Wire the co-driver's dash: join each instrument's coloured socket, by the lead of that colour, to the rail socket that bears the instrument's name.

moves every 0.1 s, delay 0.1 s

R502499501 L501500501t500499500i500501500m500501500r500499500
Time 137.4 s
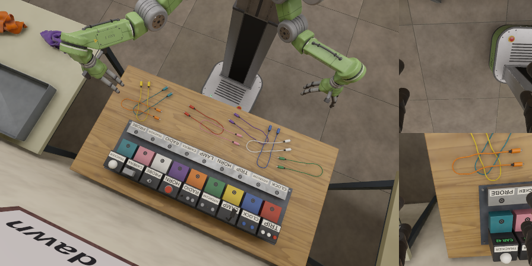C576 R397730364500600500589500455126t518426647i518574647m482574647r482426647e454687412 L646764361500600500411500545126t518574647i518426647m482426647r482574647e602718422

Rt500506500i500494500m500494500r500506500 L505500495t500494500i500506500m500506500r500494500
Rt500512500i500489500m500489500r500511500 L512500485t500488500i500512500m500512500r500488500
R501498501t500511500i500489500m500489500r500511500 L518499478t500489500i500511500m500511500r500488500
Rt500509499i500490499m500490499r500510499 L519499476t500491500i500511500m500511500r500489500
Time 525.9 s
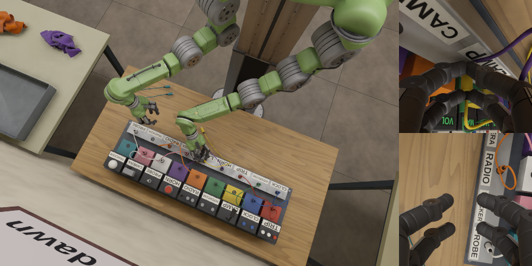C576 R445757332533594492477500403024t518480647i518520647m482520647r482480647e487702379 L503796290531577444588500548000t518505645i518496645m482493646r482511647e552719343

L503503500
L502501500
L502499500
L502499500
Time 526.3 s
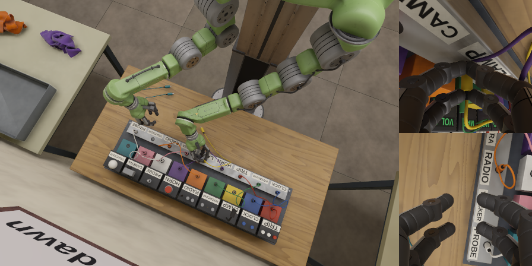C576 R444757331534594492477500403024t518480647i518520647m482520647r482480647e487702379 L503796290531578445588499548000t518505645i518496645m482493646r482511647e554720344

hold
Lr500461473
hold
hold
hold
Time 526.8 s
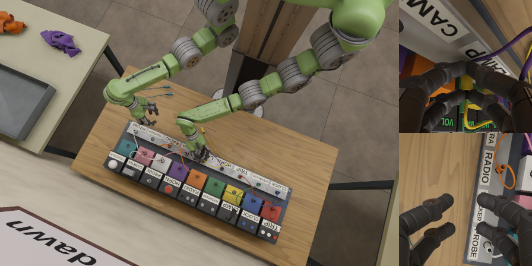C576 R444757331534594492477500403024t518480647i518520647m482520647r482480647e488702379 L503795290530578446588500548000t518505645i518496645m482493647r482511647e555720344

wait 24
Lt500478486i500533477m500535476r500463476
Lt500488493i500519488m500521487r500476487
Lt500502499i500500498m500502497r500494497
Lt500508501i500491501m500494500r500503500
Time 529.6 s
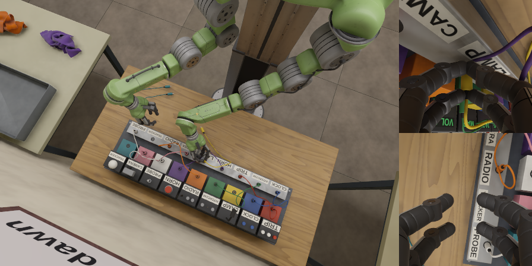C576 R444757331534594492477500403024t518480647i518520647m482520647r482480647e488702379 L503795290530578446588500548000t518505645i518496646m482493647r482511647e555720344

Lt500508501m500493500r500504500
Lt500508502m500494501r500504500
L499495503t500509502i500494501m500494501r500506500
L496486510t500512501i500492500m500493500r500507500
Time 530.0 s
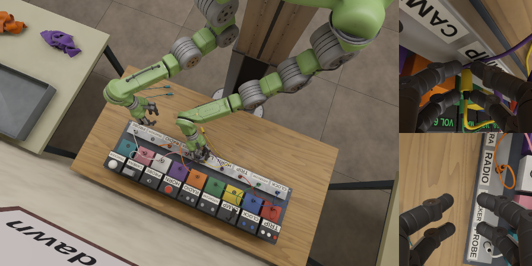C576 R444757331534594492477500403024t518480647i518520647m482520647r482480647e488702379 L503795290530578446588500548009t518513646i518488646m482487646r482513647e555720344

L494477515502500502500t500511500i500493500
L493471516507500505500t500504500m500497500
L494469515512500506500t500498500r500501500
L494467513515500508500t500496500
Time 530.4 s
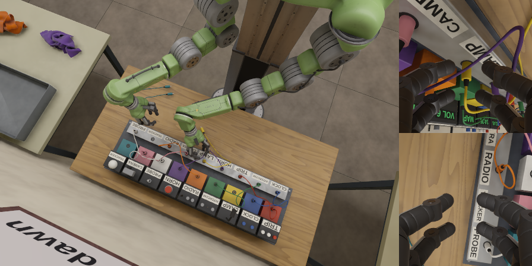C576 R444757331534594492477500403024t518480647i518520647m482520647r482480647e488702379 L501788295527581449588500548028t518525647i518481646m482480646r482520647e557720345

L494466512516500508500t500497500
L494467512515500508500t500498500
L495473510511500506500
L498485506506500503500
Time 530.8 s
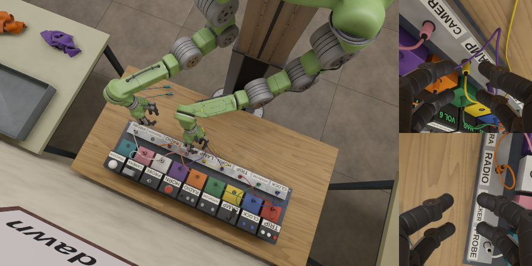C576 R444757331534594492477500403024t518480647i518520647m482520647r482480647e488702379 L497775301517593467588501547025t518521647i518480646m482480647r482520647e561717344

hold
hold
hold
hold
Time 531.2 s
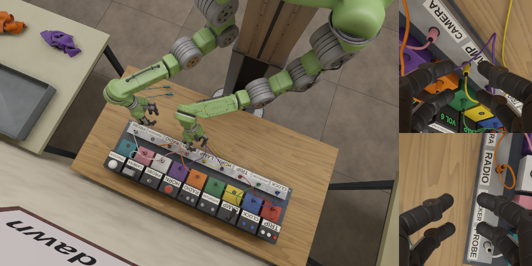C576 R444757331534594492477500403024t518480647i518520647m482520647r482480647e488702379 L496771302515595472588500547024t518520647i518480646m482480647r482520647e561716343

hold
B500493500
B500481501
B499467501
B499459501
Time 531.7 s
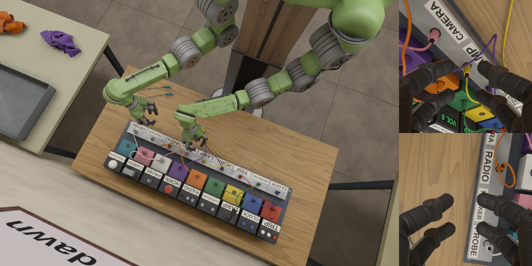C576 R443757332533594492477500403024t518480647i518520647m482520647r482480647e485702380 L495771303514595472588501547024t518520647i518480646m482480647r482520647e558716345

B499456501
B500459501
B500469500
B500484500
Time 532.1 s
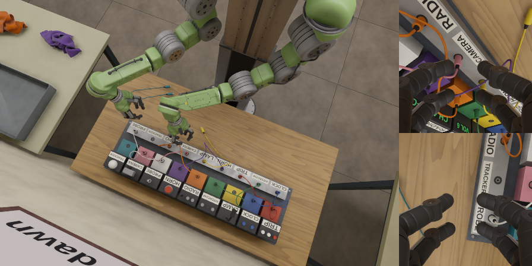C576 R425758340534594492477500403024t518480647i518520647m482520647r482480647e469702387 L478771311515595472588500548024t518520647i518480646m482480647r482520647e543716352

hold
hold
hold
hold
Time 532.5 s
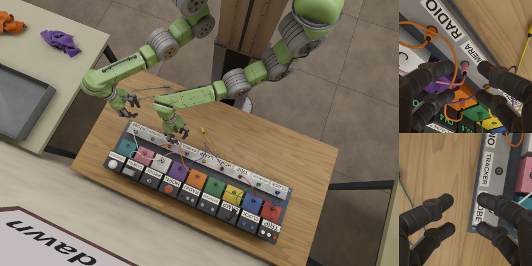C576 R423757340533594492477500403024t518480647i518520647m482520647r482480647e466702389 L475771311515595472588500548024t518520647i518480646m482480647r482520647e540716353

hold
hold
hold
hold
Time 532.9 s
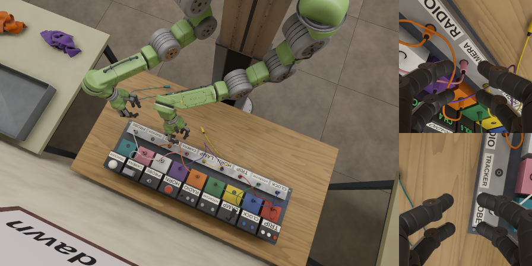C576 R423757341534594492477500403024t518480647i518520647m482520647r482480647e466702389 L475771312515595472588500548024t518520647i518480646m482480647r482520647e539716353

hold
hold
R502500501 L502500501
R500506501e498507499 L499506501e498506500
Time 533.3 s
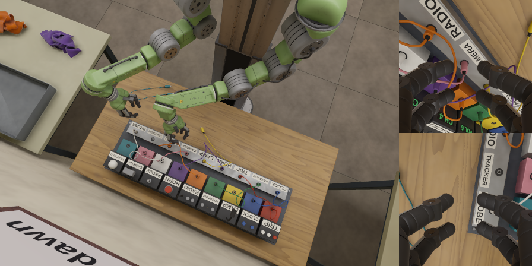C576 R423757341534594492477500403024t518480647i518520647m482520647r482480647e466702389 L475771312515595472588500548024t518520647i518480646m482480647r482520647e539716353

R499515501e498515499 L499515501e498515500
R500522501e499522499 L500522501e499522500
R501523501e499524500 L501523500e500523500
R503520500e500522500 L502520500e500522500
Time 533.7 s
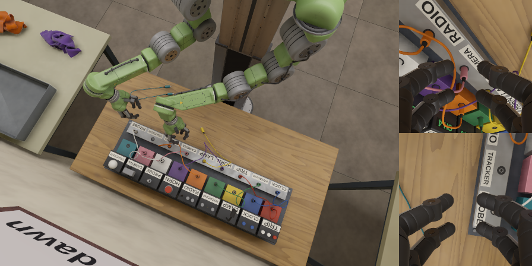C576 R422763341534594492477500403024t518480647i518520647m482520647r482480647e466707389 L475777312515595472588500548024t518520647i518480646m482480647r482520647e539721353

R503513500e499515499 L503513500e499516500
hold
R501500501 L501500501
hold
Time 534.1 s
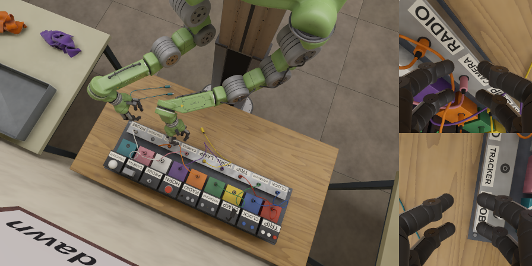C576 R423769341534594492477500403024t518480647i518520647m482520647r482480647e466714389 L475783312515595472588500548024t518520647i518480646m482480647r482520647e539728353

hold
hold
L508495503505501503500
L515489507511502506500
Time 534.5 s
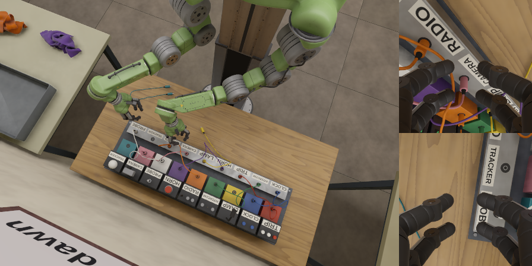C576 R423769341534594492477500403024t518480647i518520647m482520647r482480647e466714389 L475783312515595472588500548024t518520647i518480646m482480647r482520647e539728353

L519486509514502508500
L519486508516502508500
L519489508517503508500
L519491508517503508500
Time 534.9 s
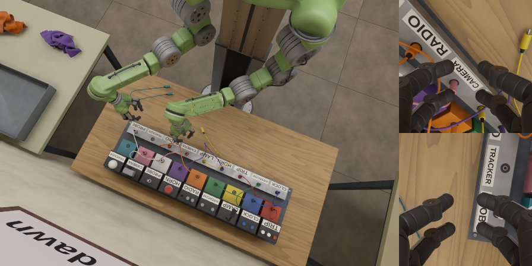C576 R423769341534594492477500403024t518480647i518520647m482520647r482480647e466714389 L481779315505599489589501545024t518520647i518480646m482480647r482520647e548728352

L519496508517503508500
L519500508517503507500
L519504508518503507500
L519507507518502507500
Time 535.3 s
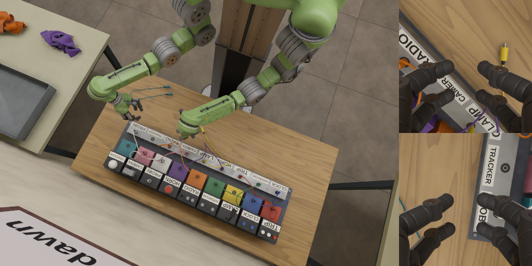C576 R423769341534594492477500403024t518480647i518520647m482520647r482480647e466714389 L488777319493599513591501541024t518520647i518480646m482480647r482520647e557728351

L517509506517502507500
L516511506517503507500
L515513505518503507500
L515514504518503507500
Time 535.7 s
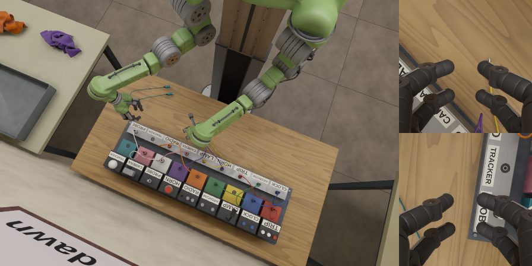C576 R423769341534594492477500403024t518480647i518520647m482520647r482480647e466714389 L494780322485592537593500538024t518520647i518480646m482480647r482520647e562729350

L515514504517503507500
L514515504517503506500
L513515504517502506500
L513516503517502506500
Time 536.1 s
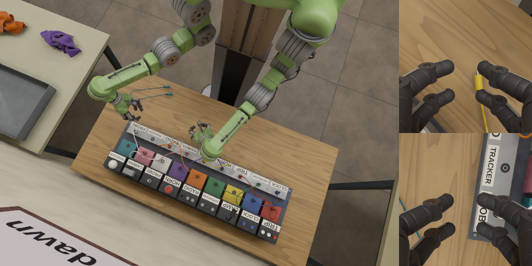C576 R423769341534594492477500403024t518480647i518520647m482520647r482480647e466714389 L500786324479578559594500534024t518520647i518480646m482480647r482520647e564730345

L512517502517503506500
L510518501517503506500
L508518501516502505500
L507516501513502504500
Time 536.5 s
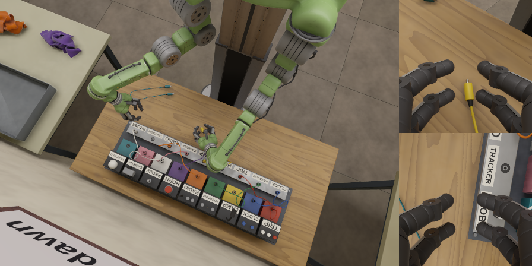C576 R423769341534594492477500403024t518480647i518520647m482520647r482480647e466714389 L504792326475558577595500530024t518520647i518480646m482480647r482520647e561731337

L505509501507501503500
L503503501
hold
hold
